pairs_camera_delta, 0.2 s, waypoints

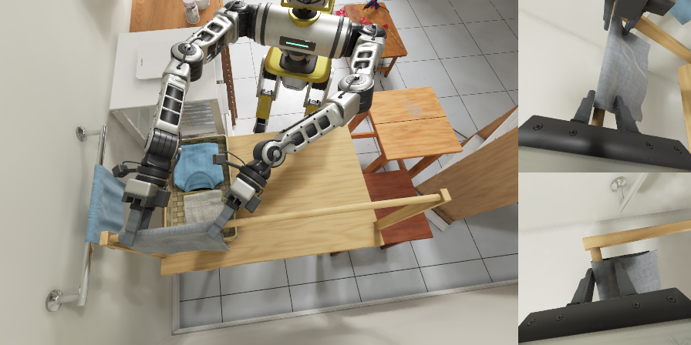R -265 140 539, -23 96 -14, -4 14 99, 35. L -95 127 548, -56 82 -13, -3 13 99, 35. Base. Camera 885, 0 -39 -92

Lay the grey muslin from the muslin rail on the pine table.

R: position x=+0 y=+0 z=+5 rotation rx=-0.1 ry=+0.0 rz=+0.0 | L: position x=+0 y=+1 z=+4 rotation rx=+0.8 ry=+0.1 rz=-0.3 | base forward=+0 left=+0 turn_left=+0.0
